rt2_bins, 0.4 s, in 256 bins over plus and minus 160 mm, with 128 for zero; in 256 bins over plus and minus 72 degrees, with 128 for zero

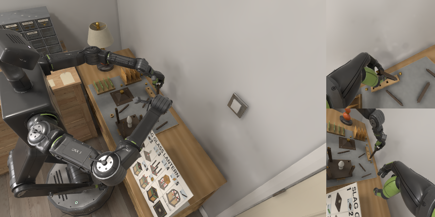R 523 -261 343, 0 1 -100, 65 76 1, 41, tips 15 19 124, 24 75 126, 6 75 125, -10 41 65, -22 39 59. L 682 13 199, 1 -8 -100, -100 -5 0, 2, tips 15 -34 124, 18 -56 125, 6 -45 62, -10 -43 57, -20 -38 54. Base. Camera 192 -756 1130, 36 51 -78, 86 -50 8

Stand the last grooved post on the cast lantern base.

0 128 128 128 128 128 128 145 128 128 128 128 128 128 128 128 128 128 128 128 128 128 128 82 119 137 130 127 176 255 128 128 128 128 128 128 128 128 128 128 128 128 128 128 128 128 128 128
